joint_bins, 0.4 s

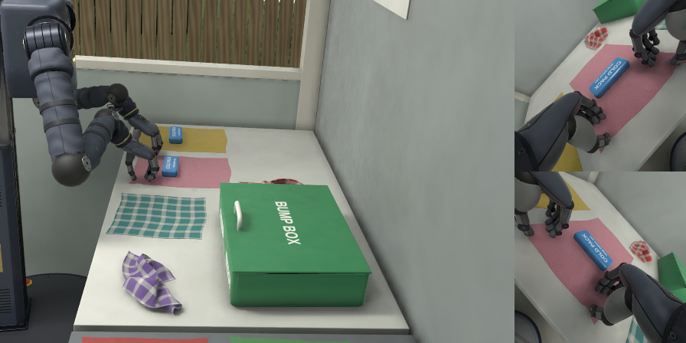R joints 10 39 -67 132 -10 -82 66, 321 -93 15, 2 0 -100, 99 14 2, 25, tips 15 25 124, 21 64 125, 4 66 125, -13 65 121, -27 67 109. L joints -12 20 -32 128 1 -70 15, 350 85 15, 2 0 -100, -91 41 -2, 24, tips 14 -25 125, 21 -64 126, 4 -63 126, -12 -66 121, -27 -70 110. Torso joints 748. Base. Camera 187 -1924 832, 25 89 -39, 97 -23 8

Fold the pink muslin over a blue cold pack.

130 127 129 126 130 128 127 35 128 131 128 128 123 128 128 124 128 128 123 128 128 123 128 131 126 128 126 128 127 127 19 128 124 128 128 134 128 128 134 128 128 132 128 128 134 128 128 128 128 128
